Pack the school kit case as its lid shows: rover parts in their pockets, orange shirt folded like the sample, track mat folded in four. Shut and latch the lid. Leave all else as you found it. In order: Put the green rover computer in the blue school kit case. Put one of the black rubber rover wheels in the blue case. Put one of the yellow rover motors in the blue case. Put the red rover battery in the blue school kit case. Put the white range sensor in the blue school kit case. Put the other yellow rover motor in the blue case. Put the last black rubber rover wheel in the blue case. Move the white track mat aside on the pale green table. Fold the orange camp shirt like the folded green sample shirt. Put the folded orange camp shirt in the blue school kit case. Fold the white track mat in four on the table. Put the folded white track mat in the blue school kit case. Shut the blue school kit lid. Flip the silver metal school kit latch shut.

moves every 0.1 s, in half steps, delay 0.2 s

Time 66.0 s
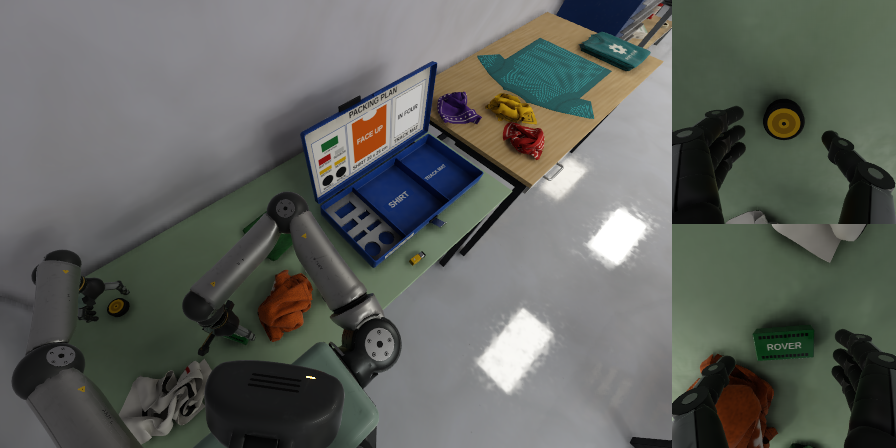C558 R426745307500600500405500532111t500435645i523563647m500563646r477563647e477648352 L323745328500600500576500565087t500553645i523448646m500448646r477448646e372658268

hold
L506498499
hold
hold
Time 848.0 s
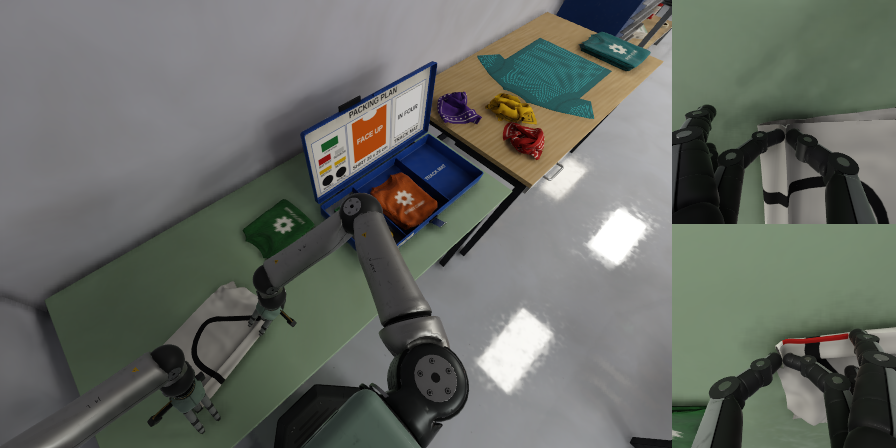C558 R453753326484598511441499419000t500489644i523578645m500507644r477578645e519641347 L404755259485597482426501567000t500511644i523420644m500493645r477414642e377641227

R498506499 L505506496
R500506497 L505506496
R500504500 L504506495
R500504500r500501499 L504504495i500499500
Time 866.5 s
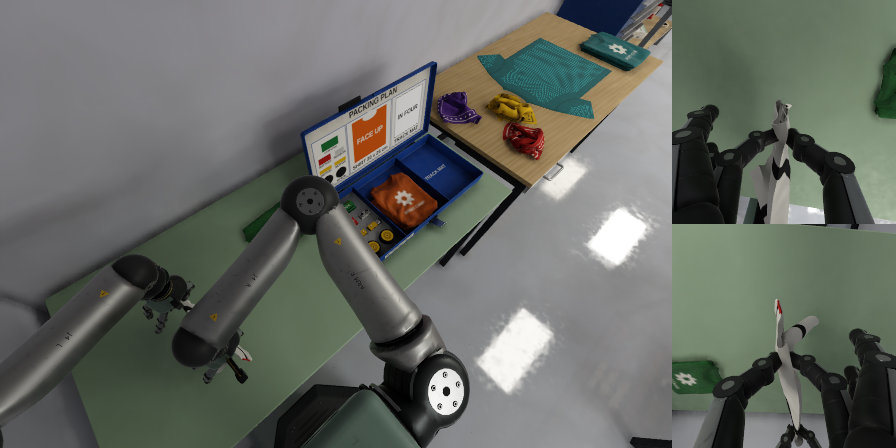C558 R437701287488599512432500427000t500490646i523577645m500507647r477577645e494601325 L402703318488598513567499574001t500508645i523423645m500490646r477416643e393608240

R513482492500512500500e506478489 L525482507500512500500
R512484491500512500500 L525484507500510500500
R512484494500510500500 L524484505500510500500
R509490494500506500500 L516490502
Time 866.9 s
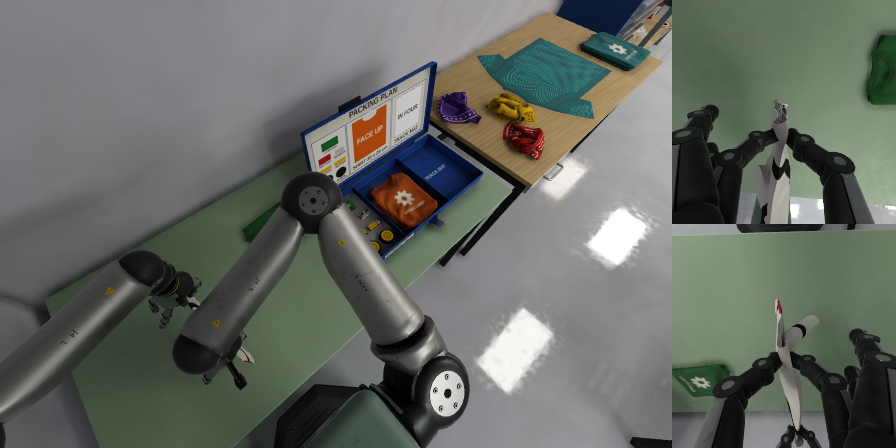C558 R440698285488598513426500433000t500490646i523577645m500507647r477577645e495595323 L408699319489598514573498568001t500508645i523423645m500490646r477416643e395606241

L506496499500502500500
hold
hold
hold
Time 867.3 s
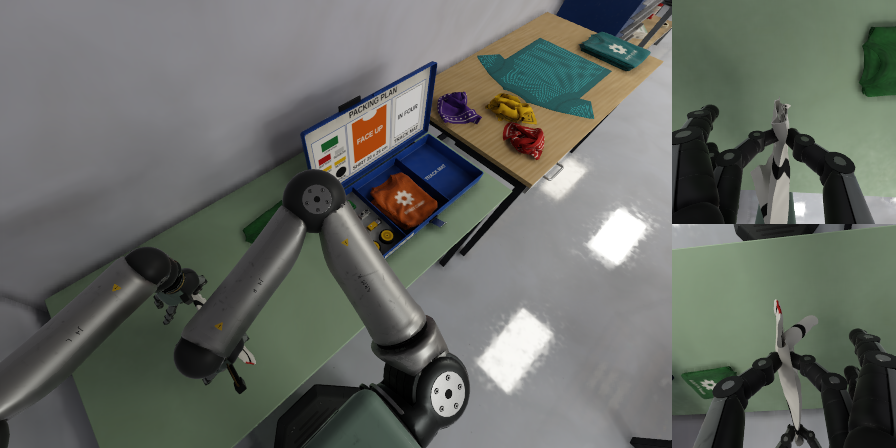C558 R441696285489598513423500436000t500490646i523577645m500507647r477577645e495595322 L410698320490598514576499565001t500508645i523423645m500490646r477416643e396605241

hold
hold
hold
hold
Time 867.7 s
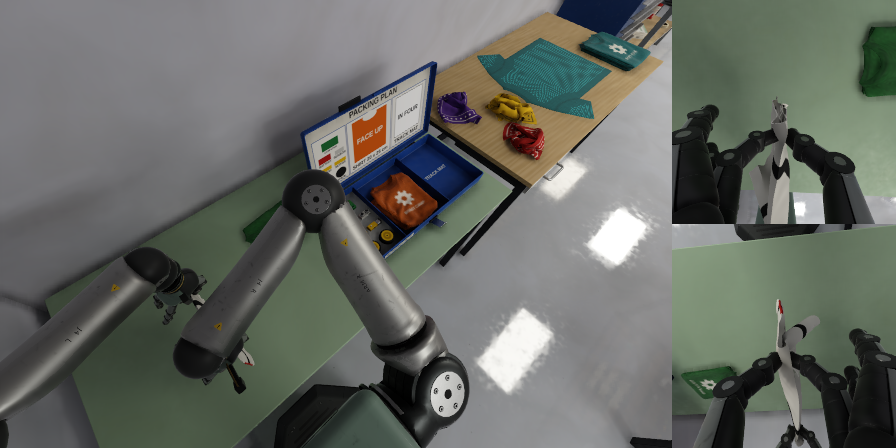C558 R441696285489598513423500436000t500490646i523577645m500507647r477577645e495595322 L410698320490598514576499565001t500508645i523423645m500490646r477416643e396605241

hold
hold
hold
hold
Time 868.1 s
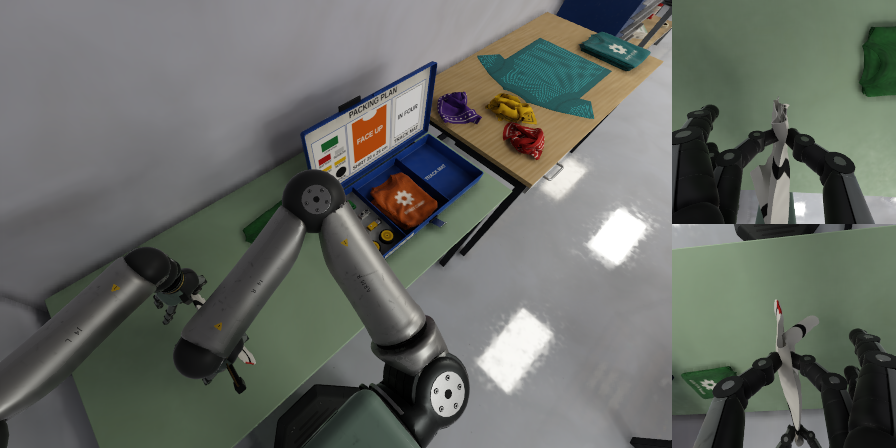C558 R441696285489598514423500436000t500490646i523577645m500507647r477577645e495595322 L410698320490598514576499565001t500508645i523423645m500490646r477416643e396605241

hold
hold
hold
hold
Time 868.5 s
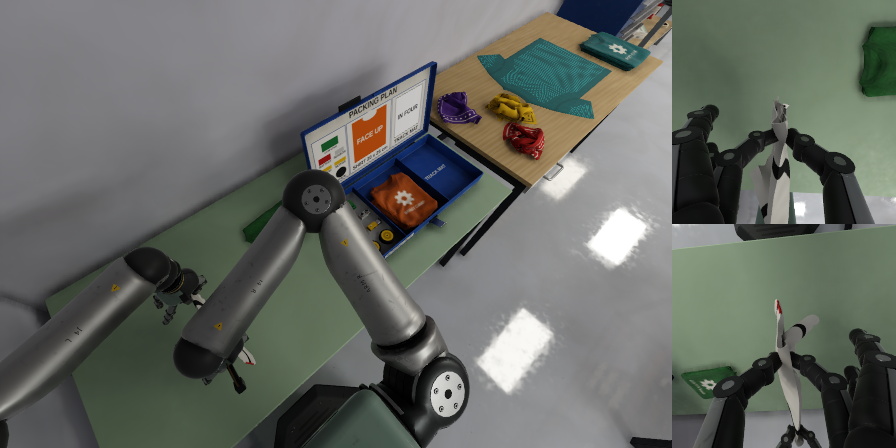C558 R441696285489598513423500436000t500490646i523577645m500507647r477577645e495595322 L410698320490598514576499565001t500508645i523423645m500490646r477416643e396605241

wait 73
B500499500
B500496500
B500491500
B499486500
B499482500
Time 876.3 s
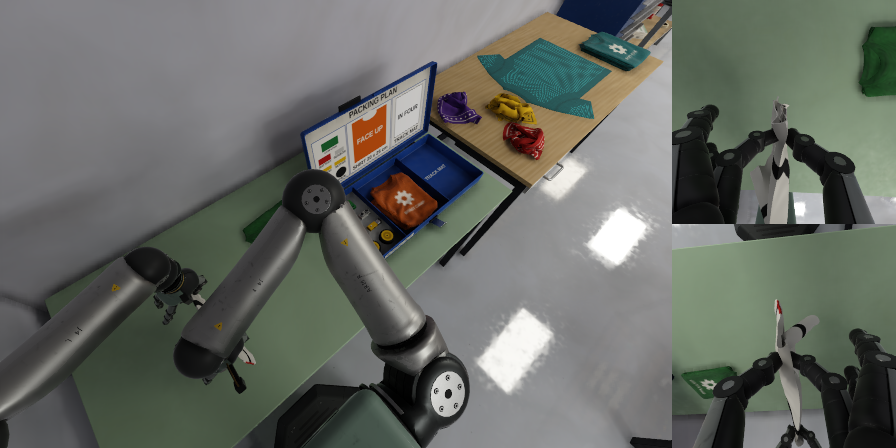C558 R442696285489598514423501436000t500490646i523577645m500508647r477577645e497595324 L411698320490598514576498565001t500508645i523423645m500490646r477415643e397605242

B499477499
B499473499
B498469500
B498465500
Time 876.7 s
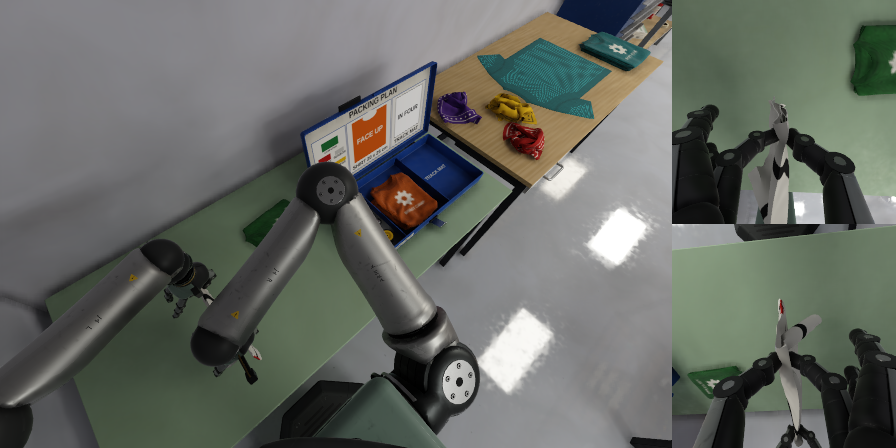C558 R449696291489598514423501436000t500490646i523577645m500508647r477577645e505595330 L418698326490598514576498565001t500508645i523423645m500490646r477415643e405605249

B498462500
B498458499
B498454499
B498450499
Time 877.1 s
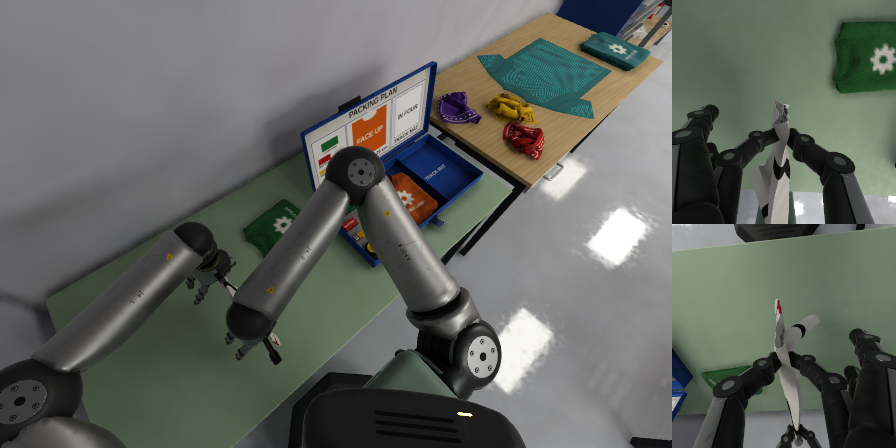C558 R460696299489598514423501436000t500490646i523577645m500508647r477577645e514595337 L428698335490598514576498565001t500508645i523423645m500490646r477415643e415605256

B497448500
B497444499
B497441499
B497438499
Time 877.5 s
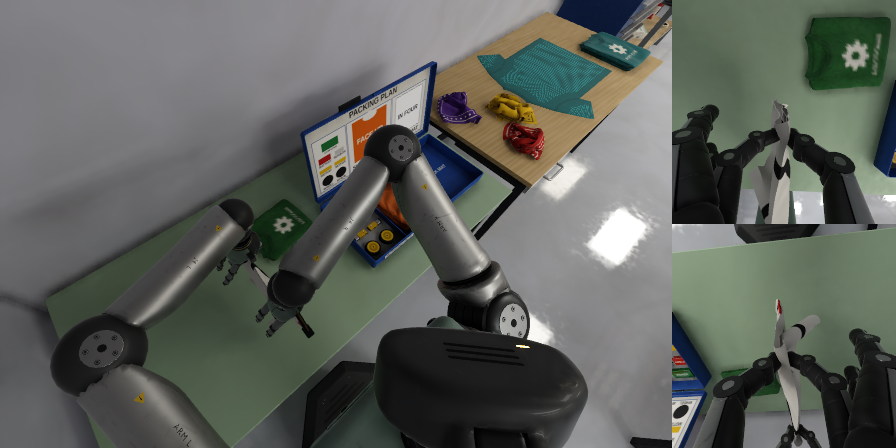C558 R479696315489599514423501436000t500490646i523577645m500508647r477577645e536595355 L448698350490598514576498565001t500508645i523423645m500490646r477415642e436605274

B497437499
B497434499
B497432499
B497431499
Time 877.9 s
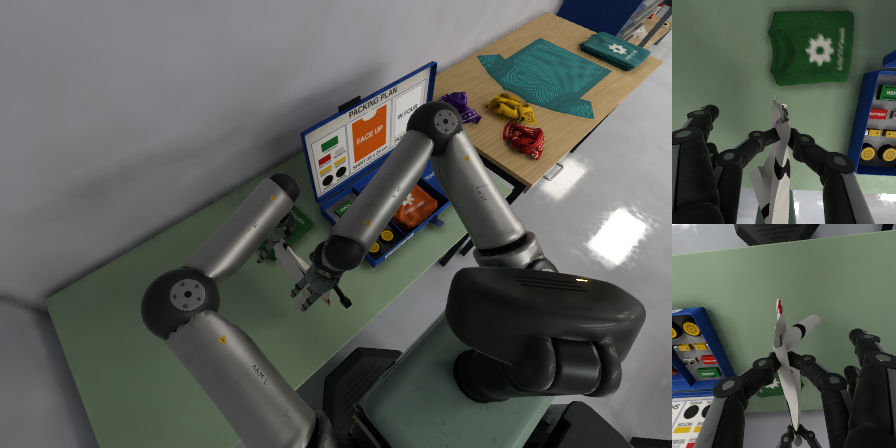C558 R501696333489598514423501436000t500490646i523577645m500508647r477577645e559595372 L470698368490598514576498565001t500508645i523423645m500490646r477415642e459605292

B496429499
B496429500
B497428499
B497426499
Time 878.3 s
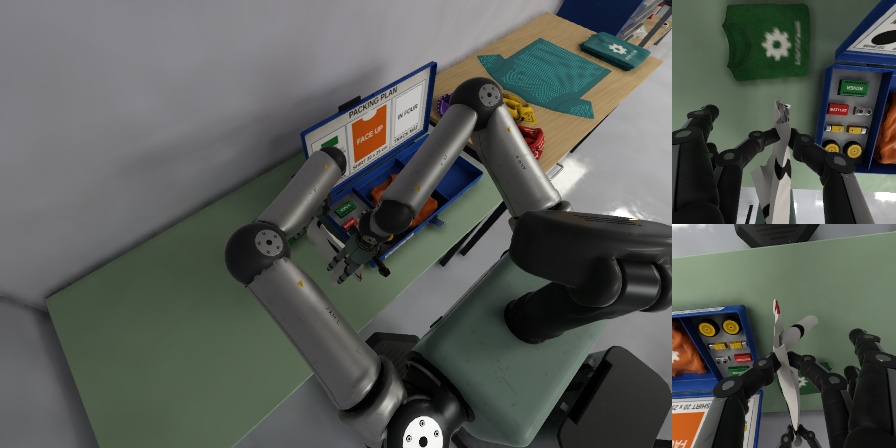C558 R526696352489599514423500436000t500490646i523577645m500508647r477577645e584595392 L495698388490598514576499565001t500508645i523423645m500490646r477415642e484605311

B496426499
B496427499
B496425499
B497426499
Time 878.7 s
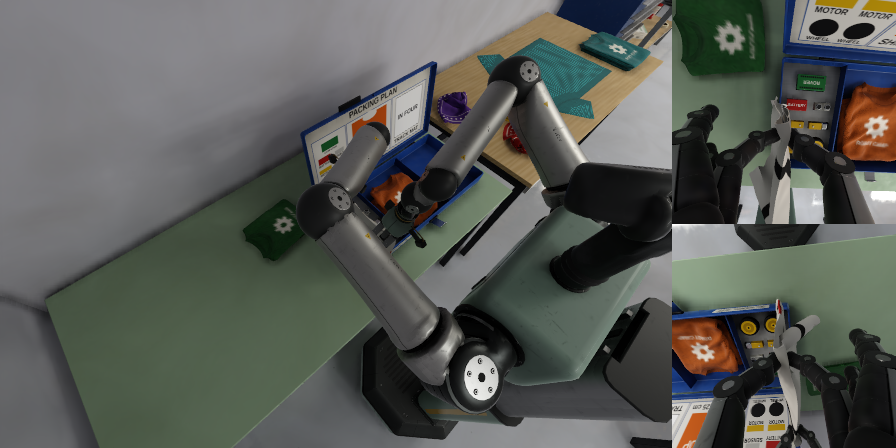C558 R552696373489599514423500437000t500490646i523577645m500508647r477577645e610595412 L521698408490598514576499564001t500508645i523423645m500490646r477415642e509605332

B497428499
B496427499
B496430499
B497432499
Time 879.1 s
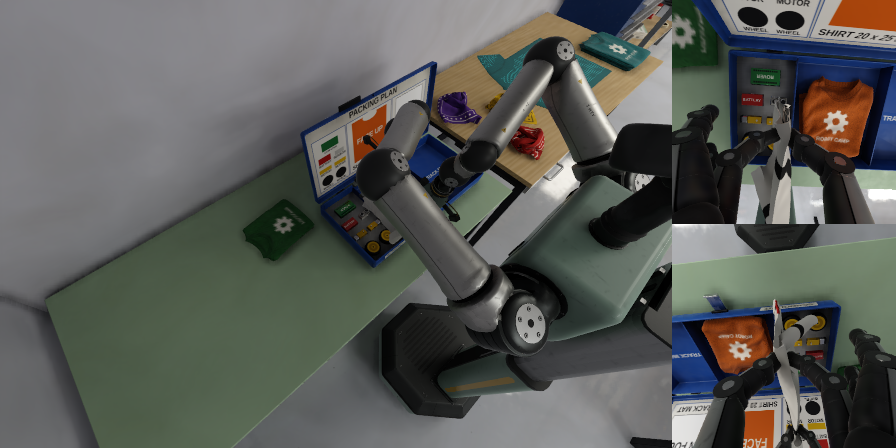C558 R578696393489598514422500437000t500490646i523577645m500508647r477577645e636595432 L547698429490598514577499564001t500508645i523423645m500490646r477415642e535605353

B497433499
B497436499
B497437499
B497440500
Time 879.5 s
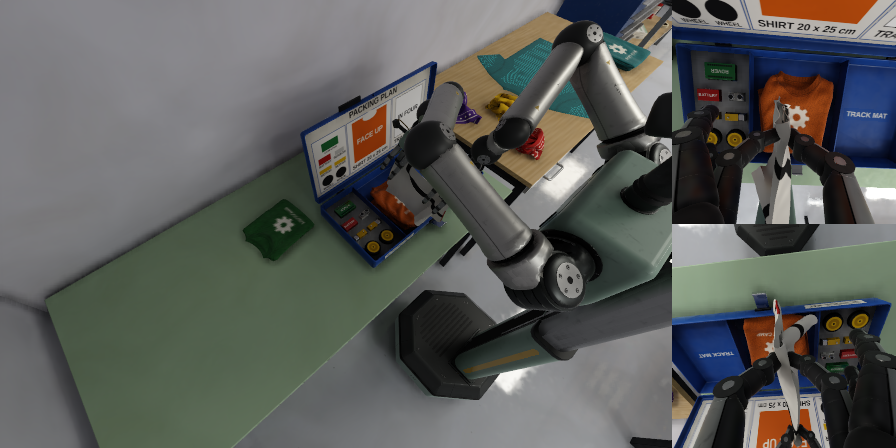C558 R602696412489598514422500437000t500490646i523577645m500508647r477577645e660595451 L572698447490598514577499564001t500508645i523423645m500490646r477415642e559605371

B497442500
B497446499
B498449499
B498452499
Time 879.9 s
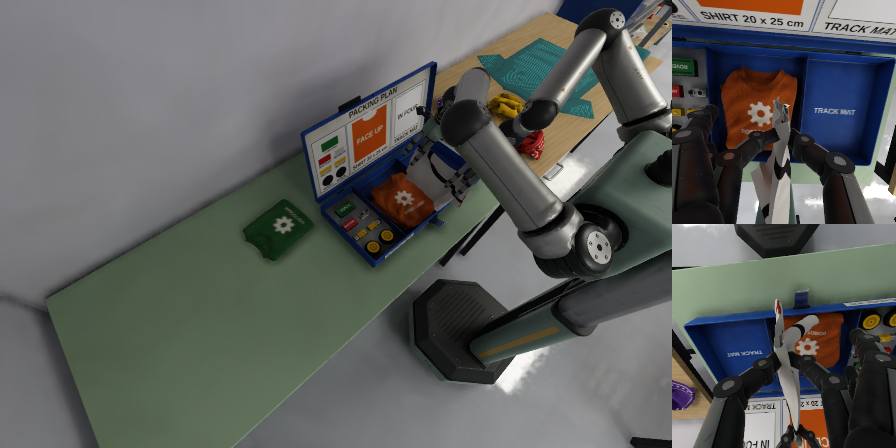C558 R623696428489598514422500437000t500490646i523577645m500508647r477577645e680595466 L593698464490598514577499564001t500508645i523423645m500490646r477415642e579605387

B498455500
B498459500
B498463499
B498467499
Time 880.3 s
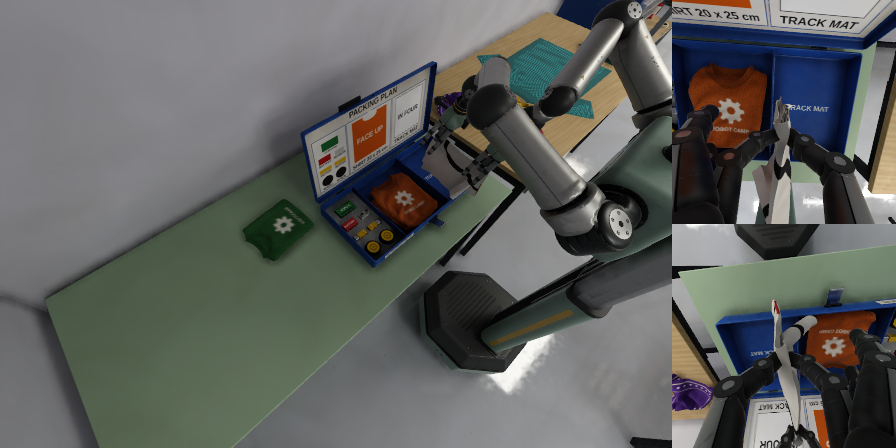C558 R640696441489599514422500437000t500490646i523577645m500508647r477577645e696595478 L609698477490598514577499564001t500508645i523423645m500490646r477414642e595605399

B498471500
B499475500
B499480500
B499485500
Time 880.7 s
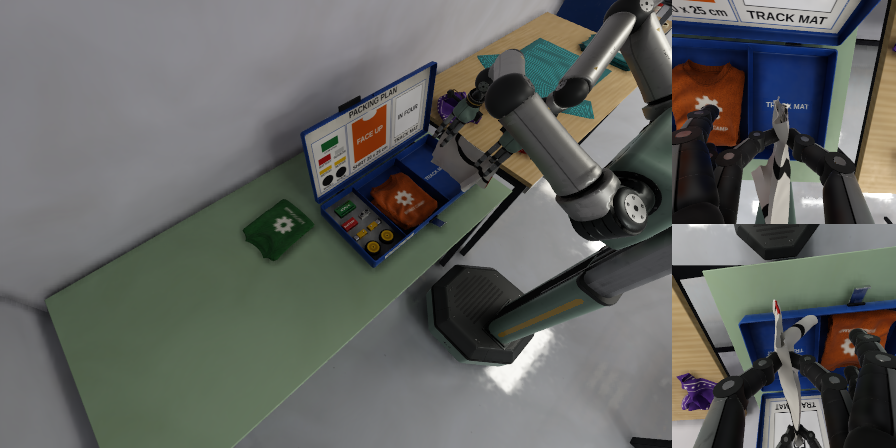C558 R651696449489598514422500437000t500490646i523577645m500508647r477577645e707595487 L621698485490598514577499564001t500508645i523423645m500490646r477414642e606605408

B499489500
B500493500
hold
hold
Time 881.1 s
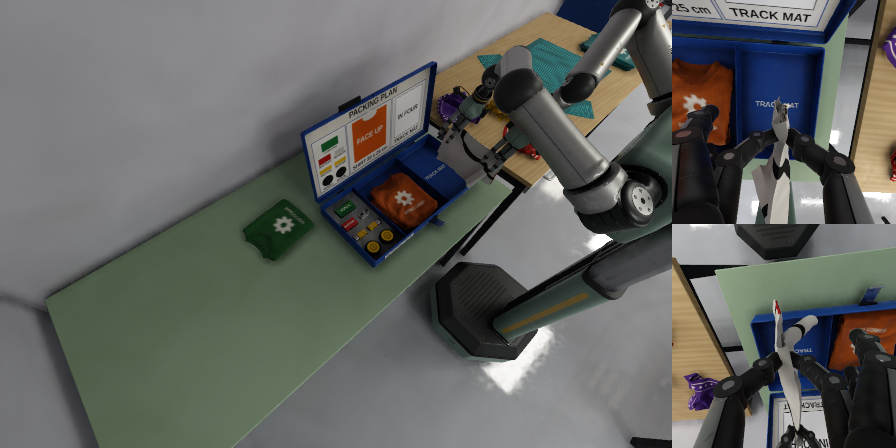C558 R656696453489598514422500437000t500490646i523577645m500508647r477577645e711595490 L626698489490598514577499564001t500508645i523423645m500490646r477414642e610605411

hold
hold
hold
hold
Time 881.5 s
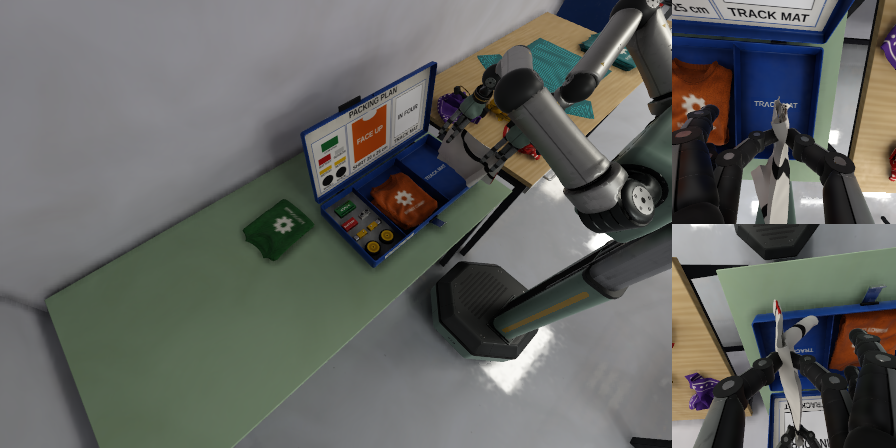C558 R656696453490599514422500437000t500490646i523577645m500508647r477577645e711595490 L626698489490598514577499564001t500508645i523423645m500490646r477414642e610605411

hold
hold
hold
hold
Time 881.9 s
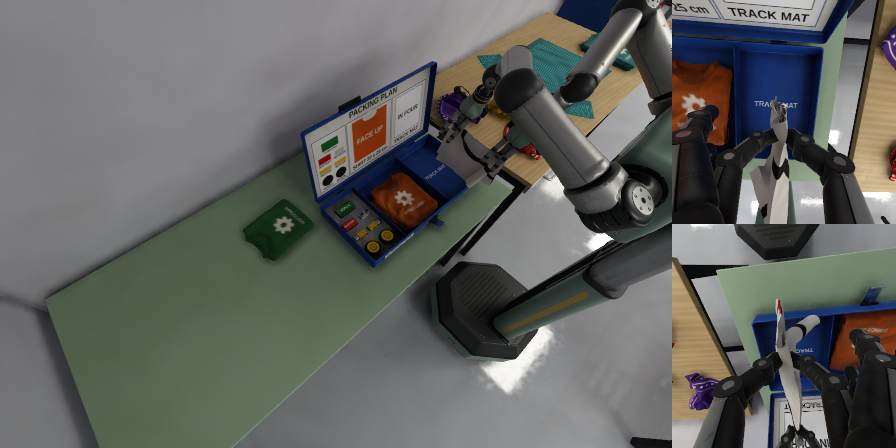C558 R656696453490598514422500437000t500490646i523577645m500508647r477577645e711595490 L626698489490598514577499564001t500508645i523423645m500490646r477414642e610605411

hold
hold
hold
hold
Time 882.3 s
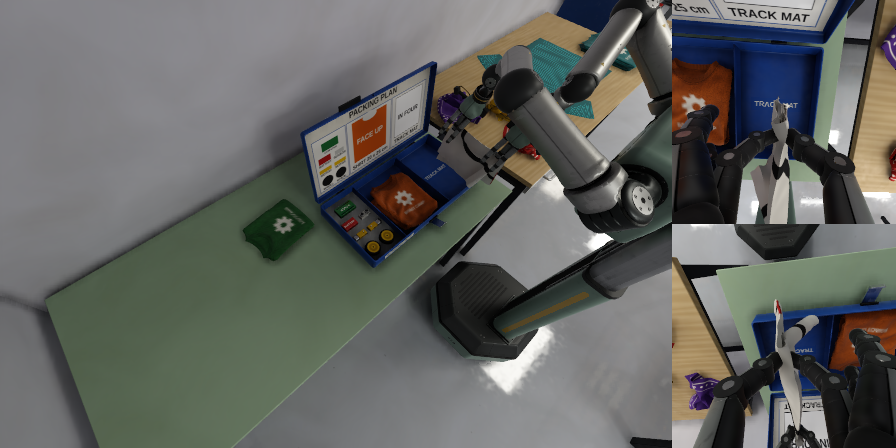C558 R656696453490598514422500437000t500490646i523577645m500508647r477577645e711595490 L626698489490598514577499564001t500508645i523423645m500490646r477414642e610605411

hold
hold
hold
hold
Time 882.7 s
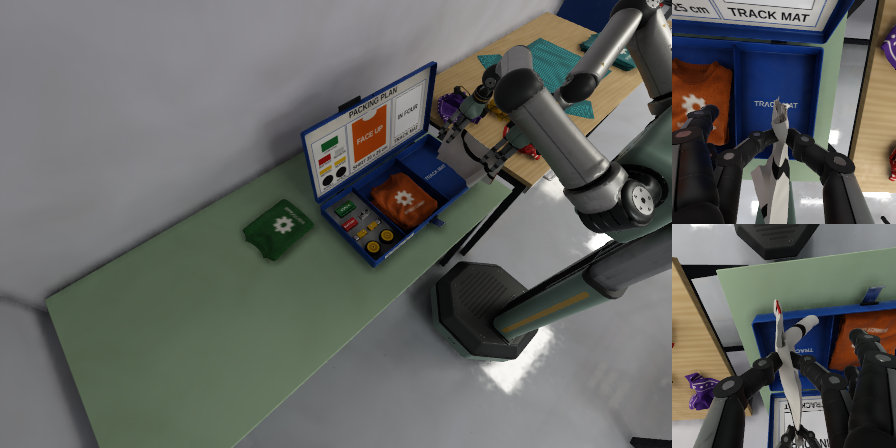C558 R656696453490598514422500437000t500490646i523577645m500508647r477577645e711595490 L626698489490598514577499564001t500508645i523423645m500490646r477414642e610605411

hold
hold
hold
hold
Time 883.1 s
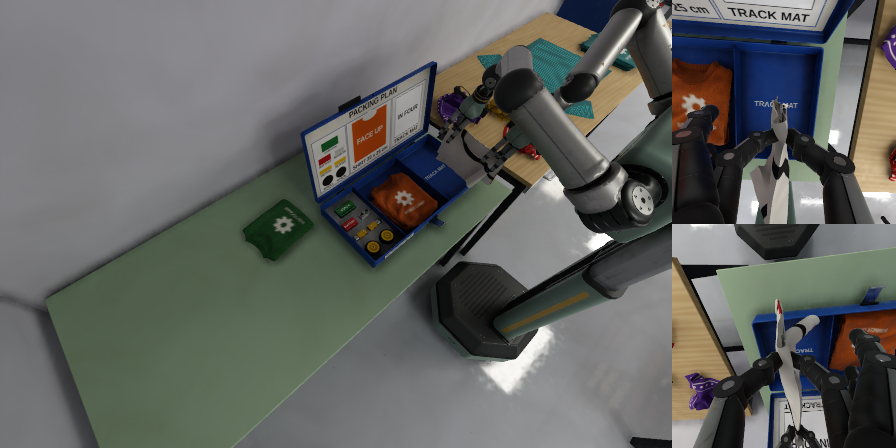C558 R656696453490598514422500437000t500490646i523577645m500508647r477577645e711595490 L626698489490598514577499564001t500508645i523423645m500490646r477414642e610605411

hold
hold
hold
hold
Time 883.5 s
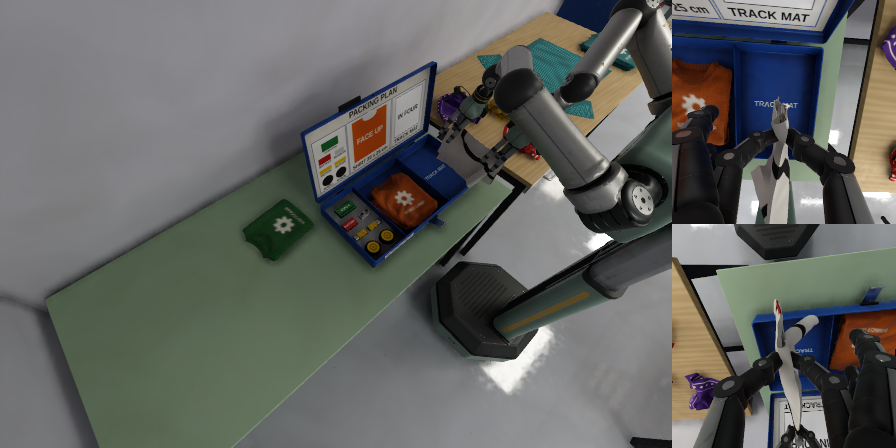C558 R656696453490598514422500437000t500490646i523577645m500508647r477577645e711595490 L626698489490598514577499564001t500508645i523423645m500490646r477414642e610605411

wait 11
R489496504 L489496504
R479494511 L479492511
R474492515 L475492513
R472492514500498500500 L472492514
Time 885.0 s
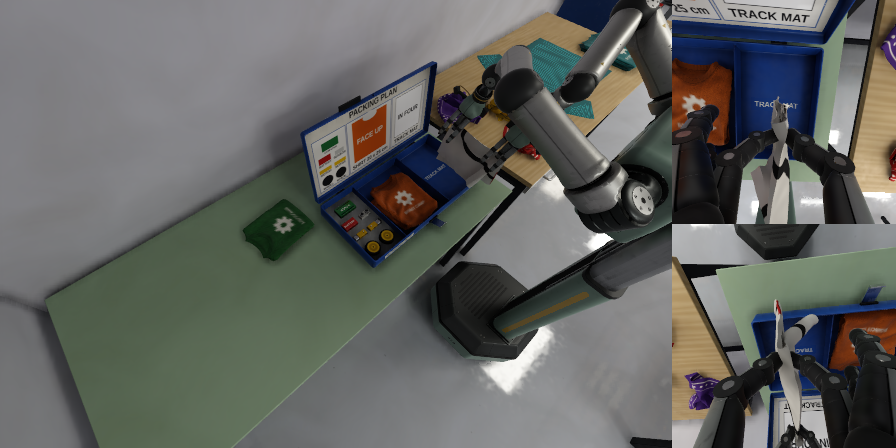C558 R655696454489598514422500437000t500490646i523577645m500508647r477577645e711595490 L624697490490598514577499564001t500508645i523423645m500490646r477414642e610605411

R473492512 L473492512499498502500
R474492511 L475492513
R475492513 L475490513
R475492513499498502500 L475492513
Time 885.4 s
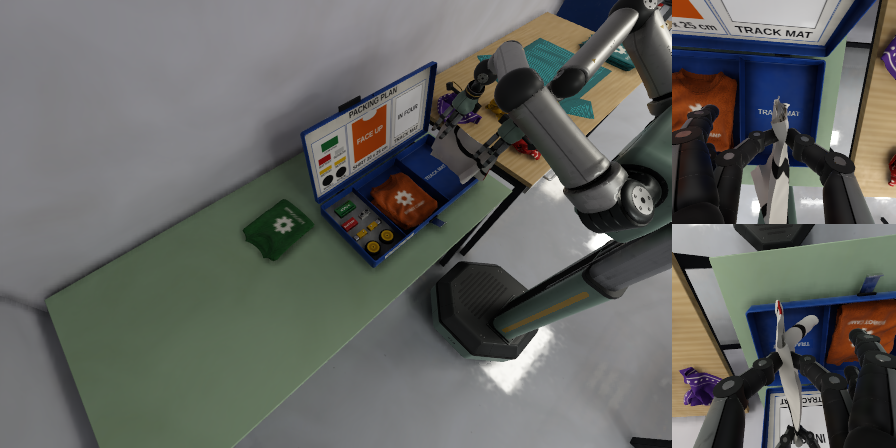C558 R648694458490599514422500437000t500490646i523577645m500508647r477577645e709595489 L618696494489598514577499564001t500508645i523423645m500490646r477414642e612606413

R475492513 L475492513
R474492515 L475492513
R475492513 L475492513
R473492512502498501500 L475492513
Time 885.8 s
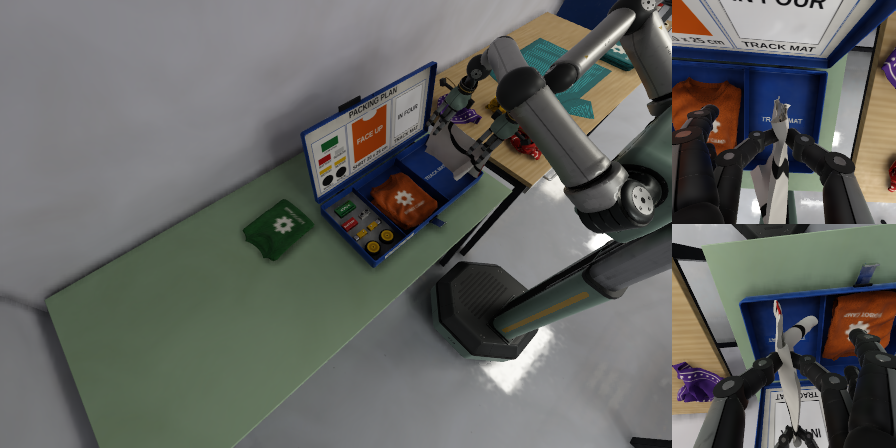C558 R642693461489599513423500436000t500490646i523577645m500508647r477577645e708596488 L612695497489598514577499564001t500508645i523423645m500490646r477413642e613606414

R473492512e487498488 L475492513499498502500
R476492512e488498489 L477492510
R487494508e492502494 L488494506
Re497502498
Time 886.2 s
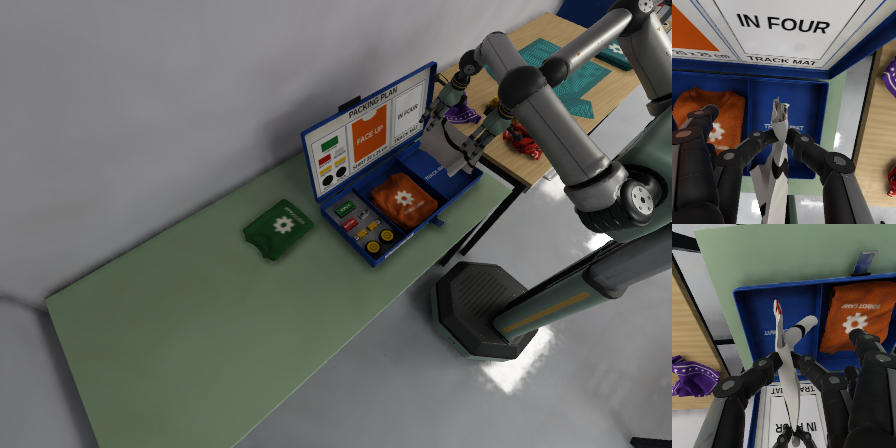C558 R636691465489598513424500436000t500490646i523577645m500508647r477577645e706595486 L606693501489599513576500565001t500508645i523423645m500490646r477413642e616607417

hold
hold
hold
Rt500510496
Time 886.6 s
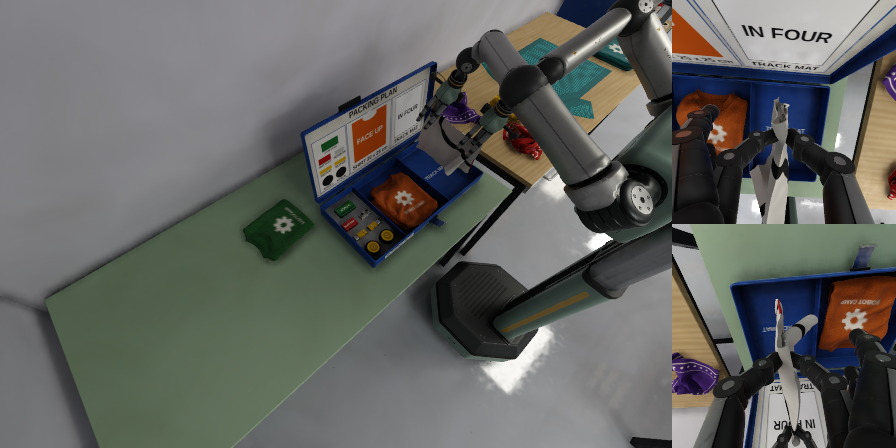C558 R635691465489598513424500435000t500490646i523577645m500508647r477577645e706595485 L605693502488598513576500565001t500508645i523423645m500490646r477413642e617607418

hold
hold
hold
hold
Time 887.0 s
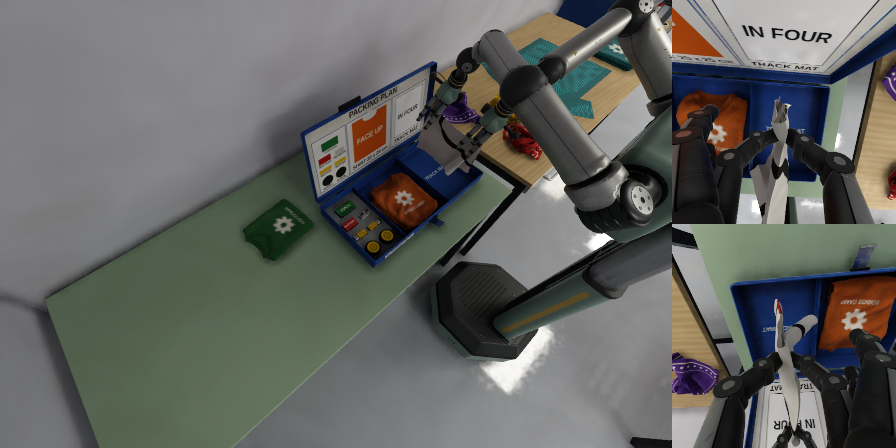C558 R635691465489598513424500435000t500490646i523577645m500508647r477577645e706595485 L604693502488598513576500565001t500508645i523423645m500490646r477413642e617607418

hold
R501500498 L502500497
R501510498e497516500 L502510497e504516505
R501528498e497532500 L503526500e504532505
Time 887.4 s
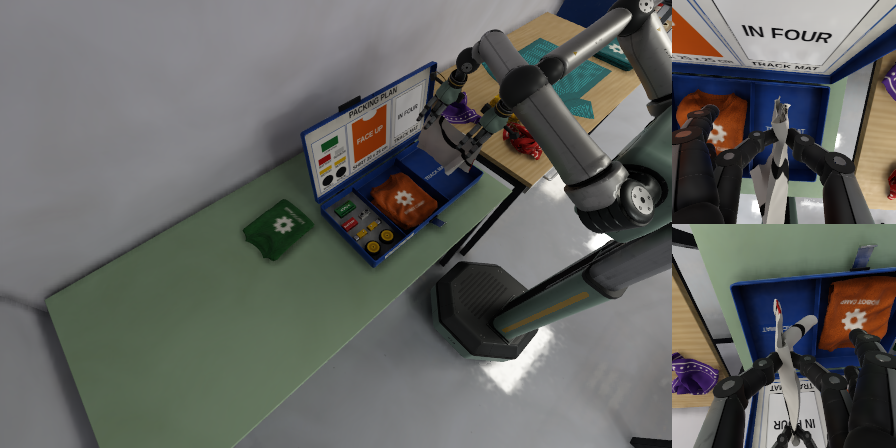C558 R635691465488598513424500436000t500490646i523577645m500508647r477577645e706595485 L605693502488598513576500565001t500508645i523423645m500490646r477413642e617607418

R501542498e497544500 L501542498e504546505
R503548500e496550502 L501550498e501550506
R503546500e496548502 L502546497e501548506
R501538498e497542500 L501536498e502542504
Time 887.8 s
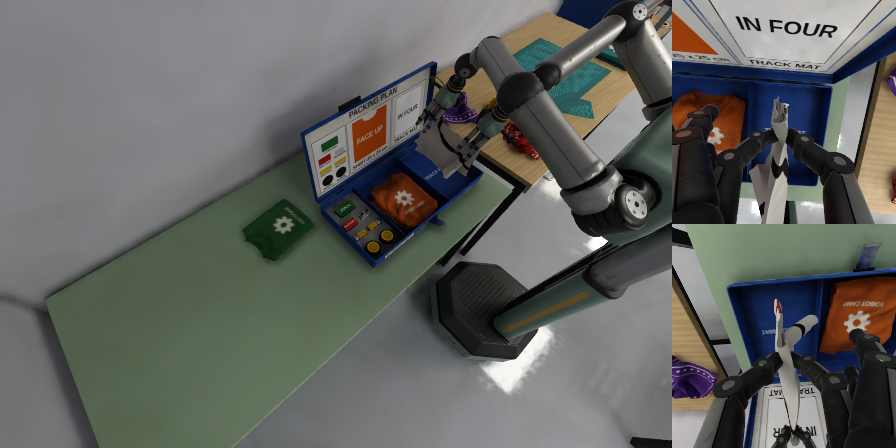C558 R634699465488598513424500435000t500490646i523577645m500508647r477577645e705604486 L605700502488598513576500565001t500508645i523423645m500490646r477413642e616616418

R502534497e498540499 L502532497e505540504
R502534497e498540499 L502532497e505542504
R501528498e501536498 L501528498e505540504
Re501524498 L501514498e506528505
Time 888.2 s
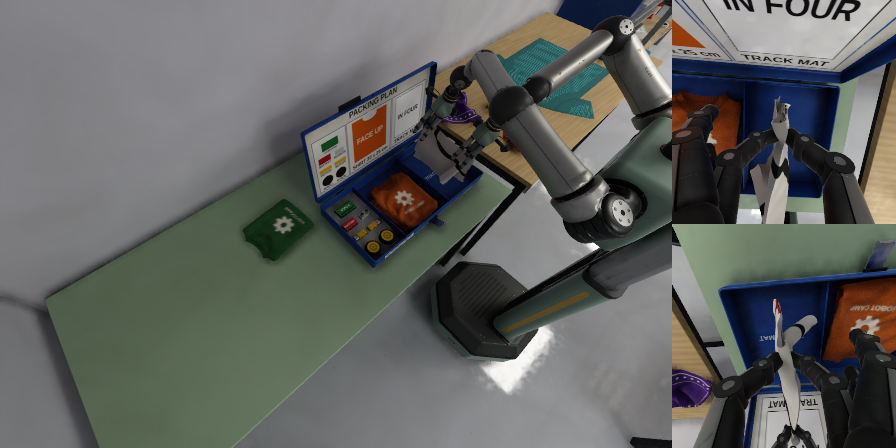C558 R635708465489598513424500435000t500490646i523577645m500508647r477577645e705612486 L605709501488598513576500565001t500508645i523423645m500490646r477413642e616624418

R503500500 Le505512504
hold
hold
hold
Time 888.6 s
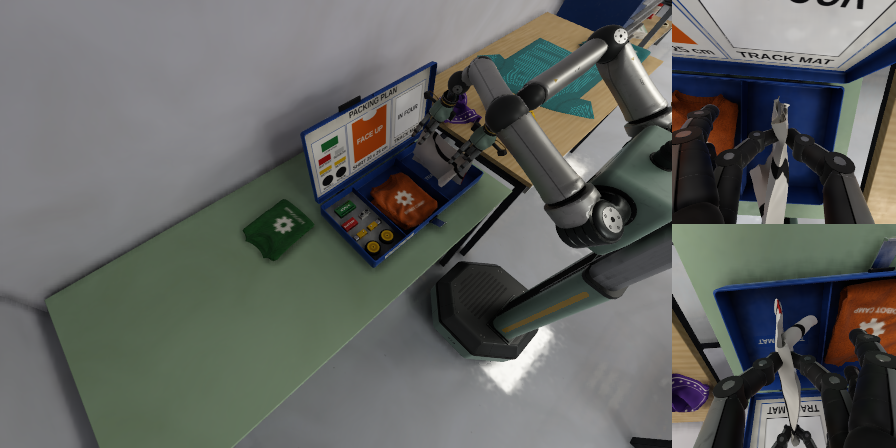C558 R635710465488598513424500436000t500490646i523577645m500508647r477577645e706615486 L604712502488598513576500565001t500508645i523423645m500490646r477413642e617627418

hold
R501500498
hold
hold
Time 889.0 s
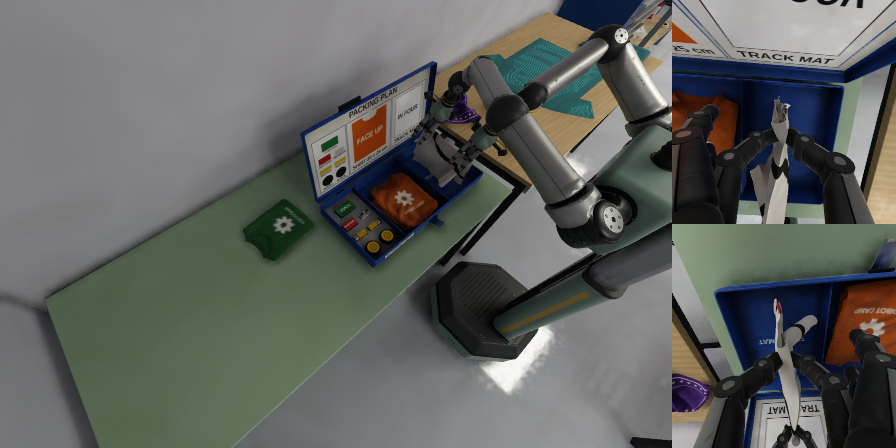C558 R635711465488598513424500436000t500490646i523577645m500508647r477577645e706615486 L605712502488598513576500565001t500508645i523423645m500490646r477413642e617627418

hold
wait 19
R491502488 L491502488
R479504479 L481506478
R475506473 L475506473
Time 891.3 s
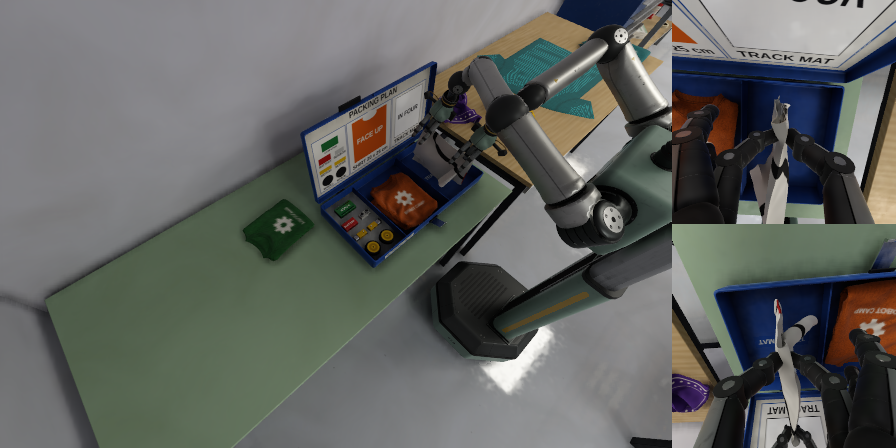C558 R634711465488598513424500436000t500490646i523577645m500508647r477577645e705615485 L604713501488598513576501565001t500508645i523423645m500490646r477413642e616627417

R475506473 L473506472
R475506476 L475504473
R477506477498500499500 L478504476
R482506481 L483504480
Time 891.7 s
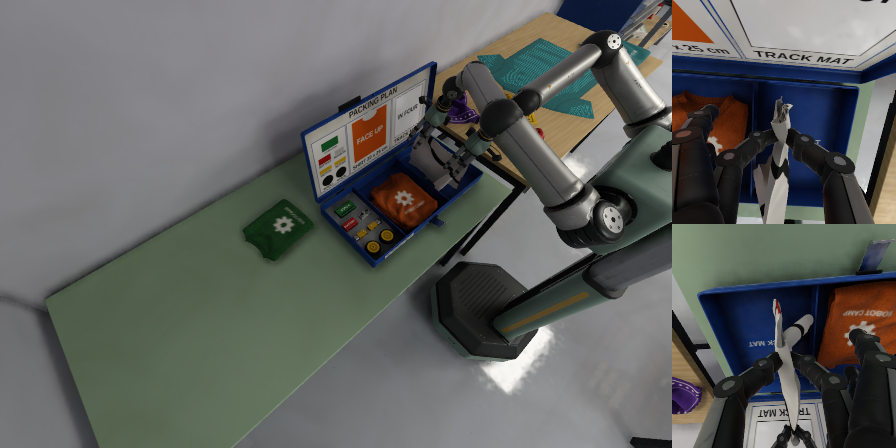C558 R628713459489598513424500436000t500490646i523577645m500508647r477577645e699617480 L598714495488598513576500565001t500508645i523423645m500490646r477413642e610627412

R486504485 L485504484
R486504485 L486504485
R486504485 L486504485
R486506485 L486504485
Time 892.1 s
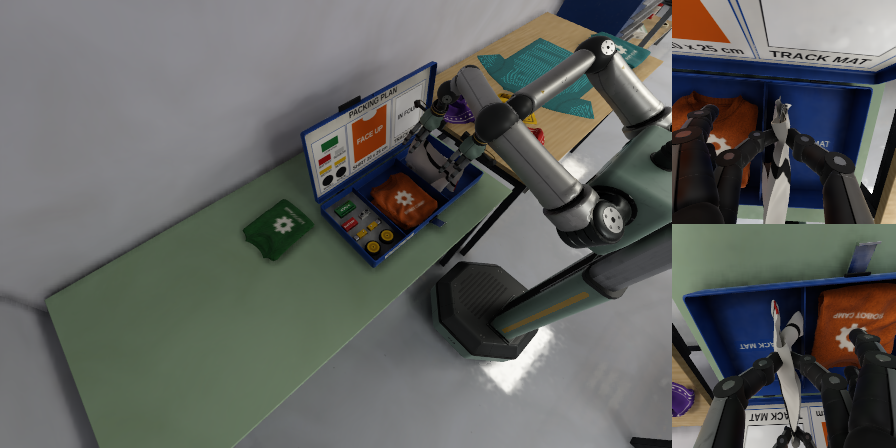C558 R623714455489599513424500436000t500490646i523577645m500508647r477577645e694619476 L593716492488598513576500565001t500508645i523423645m500490646r477413642e607627409

R488506486e486502482 L488506486
R496508492e492502491 L494510491
R502510497 L504512498
R506514502 L506512502
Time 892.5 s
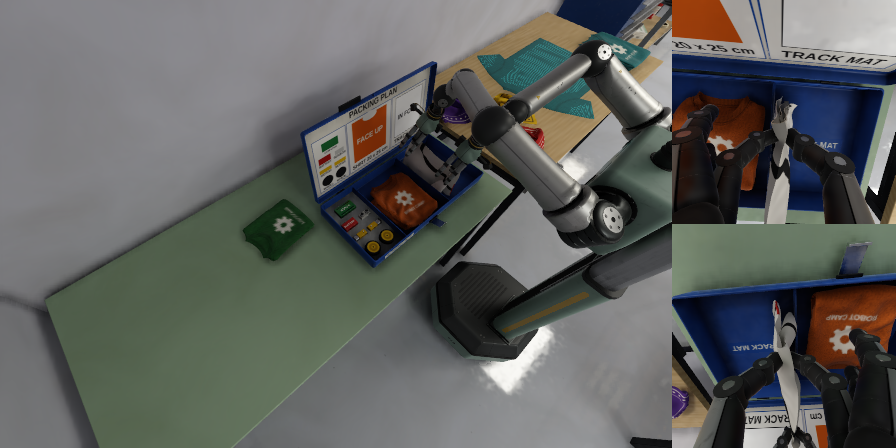C558 R620715453489599513424500435000t500490646i523577645m500508647r477577645e692620473 L590717489488598513576500565001t500508645i523423645m500490646r477413642e605627407

R508514506 L508512503500502500500
R513514510 L512514507
R519516512 L519516512500500500500
R522516514 L521516516
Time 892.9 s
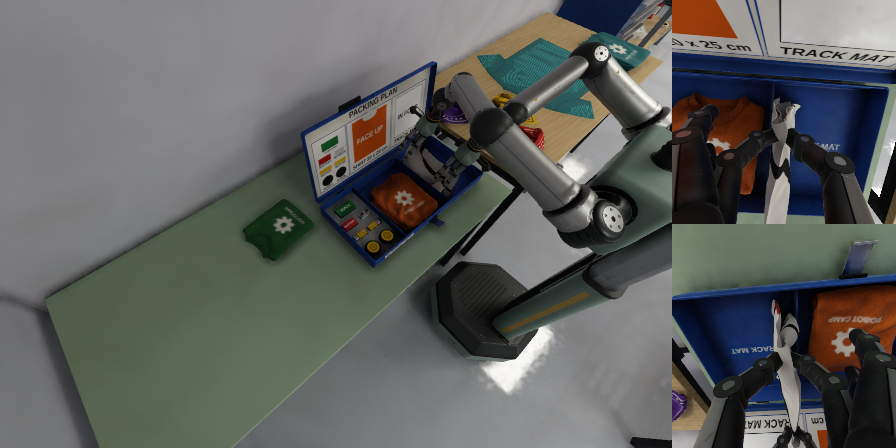C558 R622719454489599513424500436000t500490646i523577645m500508647r477577645e692622475 L592721490489599513577500564001t500508645i523423645m500490646r477413642e605629408

R521516516 L521516516
R521516516 L522516517
R521516516499500502500 L524516515
R524516515 L522516514499500502500
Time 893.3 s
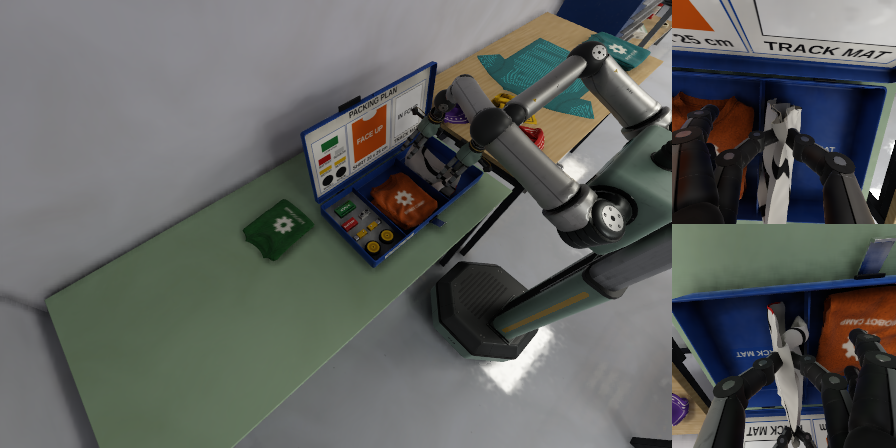C558 R626723458489599513424500436000t500490646i523577645m500508647r477577645e694623479 L596725494489599513576500564001t500508645i523423645m500490646r477413642e607632412

R524516518 L522514517
R522516517499498502500 L522516517
R522516517 L521518516499500502500
R522520517499500502500 L521518516
